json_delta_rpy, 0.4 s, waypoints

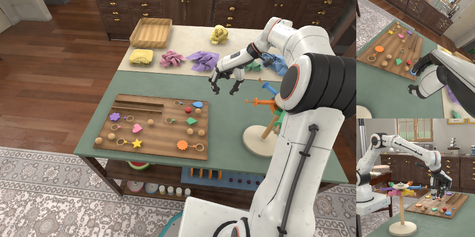R 650 114 955, -8 -6 -99, 3 100 -6, 44, tips 21 34 176, 34 99 178, 9 99 178, -14 57 94, -31 56 85. Base. Camera 14 174 1513, 60 15 -79, 25 -97 0

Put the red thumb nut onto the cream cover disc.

{"arm": {"position": {"x": 6.6, "y": 128.3, "z": -59.8}, "rotation": {"roll": 3.2, "pitch": -4.6, "yaw": 27.1}, "grip": 0.32, "thumb": {"thumb_x": -0.2, "thumb_y": -0.2, "thumb_z": 0.0}, "index": {"index_x": 0.0, "index_y": 0.2, "index_z": -0.2}, "middle": {"middle_x": 0.0, "middle_y": 0.2, "middle_z": -0.1}, "ring": {"ring_x": -0.8, "ring_y": -0.2, "ring_z": -0.7}, "little": {"little_x": 0.8, "little_y": -0.3, "little_z": -0.8}}, "base": {"forward": -0.1, "left": 0.0, "turn_left": 0.0}}
